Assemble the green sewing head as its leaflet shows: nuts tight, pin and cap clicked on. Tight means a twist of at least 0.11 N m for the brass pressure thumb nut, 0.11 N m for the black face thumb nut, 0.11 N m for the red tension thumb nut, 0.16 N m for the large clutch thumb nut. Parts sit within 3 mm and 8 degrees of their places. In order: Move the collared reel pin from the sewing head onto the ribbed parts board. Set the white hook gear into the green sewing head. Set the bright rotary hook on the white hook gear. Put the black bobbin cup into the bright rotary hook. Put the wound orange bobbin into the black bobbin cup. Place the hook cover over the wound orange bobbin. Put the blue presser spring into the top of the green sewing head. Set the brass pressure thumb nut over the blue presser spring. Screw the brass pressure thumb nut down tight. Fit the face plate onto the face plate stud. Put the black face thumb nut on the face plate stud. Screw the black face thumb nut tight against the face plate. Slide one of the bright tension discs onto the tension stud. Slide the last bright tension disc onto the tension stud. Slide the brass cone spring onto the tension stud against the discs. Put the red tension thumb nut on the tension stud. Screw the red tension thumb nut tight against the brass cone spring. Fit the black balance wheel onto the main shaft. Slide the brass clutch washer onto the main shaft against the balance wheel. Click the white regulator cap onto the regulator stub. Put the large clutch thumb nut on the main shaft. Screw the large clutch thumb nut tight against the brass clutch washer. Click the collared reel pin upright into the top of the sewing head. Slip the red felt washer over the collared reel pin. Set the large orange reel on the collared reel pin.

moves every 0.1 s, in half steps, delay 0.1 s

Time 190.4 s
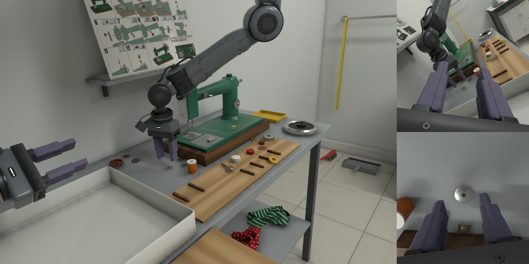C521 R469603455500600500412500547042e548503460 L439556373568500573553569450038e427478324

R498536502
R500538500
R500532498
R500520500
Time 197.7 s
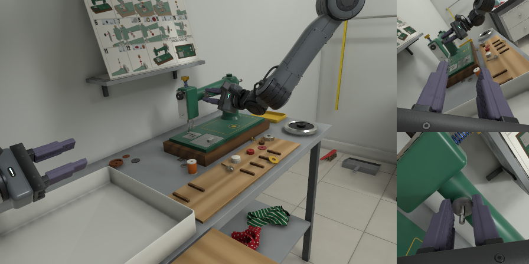C521 R505562498427500569534413537025e594495447 L439556373568500573553569450038e427478324

hold
R498500500
R498500500500500502515
hold
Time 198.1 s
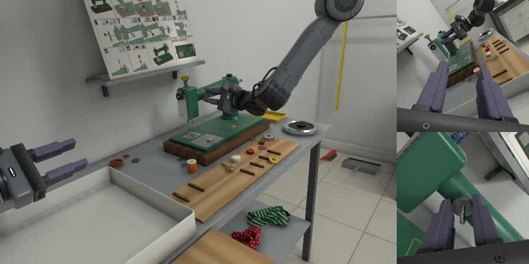C521 R505562498427500569534414537025e594495447 L439556373568500573553569450038e427478324

hold
hold
R504500496
R522500479e512494497
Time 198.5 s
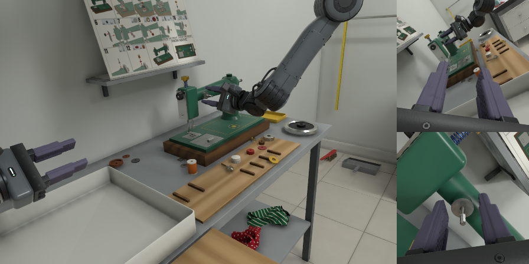C521 R505562498427500569535414537040e594495447 L439556373568500573553569450038e427478324

R540500461500500498496
R542502449497496494500
R534502444493492493500
R520502443486486487500
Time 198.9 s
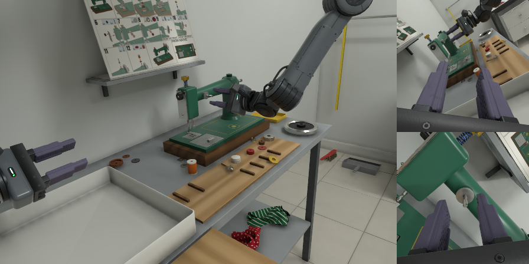C521 R513563488425504566530413540036e601491444 L439556373568500573553569450038e427478324

R507504441482482482500
R505504439480480480500
R503504437477480478500
R503504437477480478500
